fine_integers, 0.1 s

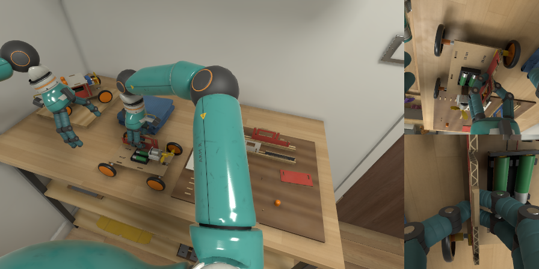R 549 14 67, -4 3 -100, -96 26 5, 0, tips 0 -6 142, 12 8 146, -12 8 146. L 517 159 165, -2 -34 -94, 100 -9 1, 120, tips 0 69 145, 12 -68 146, -12 -68 146. Base. Camera 40 -194 621, 71 -1 -71, 2 -100 3
54865,1448,6652,19001,-24823,-854,0,0,-626,14250,1152,786,14575,-1152,756,14621,51655,15897,16452,21246,19366,-3698,11979,0,6906,14516,1152,-6810,14650,-1151,-6757,14647,0,0,0

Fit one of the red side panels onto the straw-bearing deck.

54577,1098,4365,18891,-24632,-825,33,0,1801,12812,1152,-1355,13465,-1151,-1584,13418,51876,15884,16382,21252,19375,-3720,11940,0,6896,14522,1152,-6816,14614,-1152,-6804,14622,0,-17,-1
